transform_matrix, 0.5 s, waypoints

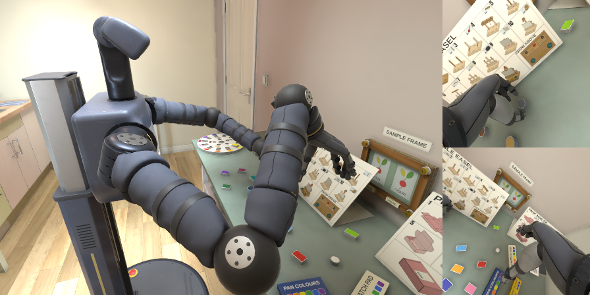R 521 -283 291, 0 0 -100, 100 0 0, 96, tips 15 -12 123, 21 106 124, 4 106 125, -13 107 122, -28 104 102. L 606 13 32, 0 0 -100, -99 11 0, 22, tips 15 -21 125, 15 -72 126, 6 -43 74, -10 -40 66, -21 -39 59. Base. Camera 158 -736 604, 21 89 -41, 97 -24 -2
right matrix: 0.000 1.000 0.000 0.521 1.000 0.000 0.001 -0.283 0.001 0.000 -1.000 0.291; gripper: 0.096; thumb: 0.015 -0.012 0.123; index: 0.021 0.106 0.124; middle: 0.004 0.106 0.125; ring: -0.013 0.107 0.122; little: -0.028 0.104 0.102
left matrix: -0.107 -0.994 0.000 0.606 -0.994 0.107 -0.003 0.013 0.003 0.000 -1.000 0.032; gripper: 0.022; thumb: 0.015 -0.021 0.125; index: 0.015 -0.072 0.126; middle: 0.006 -0.043 0.074; ring: -0.010 -0.040 0.066; little: -0.021 -0.039 0.059
base: 0.000 0.000 0.000

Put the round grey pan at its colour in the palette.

right matrix: 0.000 1.000 0.000 0.521 1.000 0.000 0.000 -0.283 0.000 0.000 -1.000 0.291
left matrix: -0.107 -0.994 0.000 0.607 -0.994 0.107 -0.004 0.014 0.004 0.000 -1.000 0.020; gripper: 0.000; thumb: 0.014 -0.031 0.125; index: 0.015 -0.058 0.126
